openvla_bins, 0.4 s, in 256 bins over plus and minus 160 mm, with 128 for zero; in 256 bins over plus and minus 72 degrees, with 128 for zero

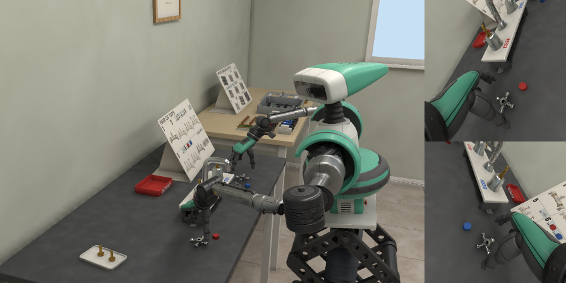R 130 116 1978, -2 94 33, -89 13 -43, 96, tips 15 -9 123, 24 105 125, 6 105 125, -10 40 66, -21 39 59. L -43 285 1483, -2 94 33, 45 30 -84, 96, tips 15 11 123, 24 -103 125, 6 -106 125, -10 -41 66, -21 -39 59. Base. Camera 812, 2 -94 -33

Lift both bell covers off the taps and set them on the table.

103 92 79 128 128 128 167 128 137 128 128 115 128 128 114 128 128 128 128 128 128 128 128 68 154 128 128 128 170 128 115 128 128 137 128 128 142 128 128 128 128 128 128 128 128 128 128
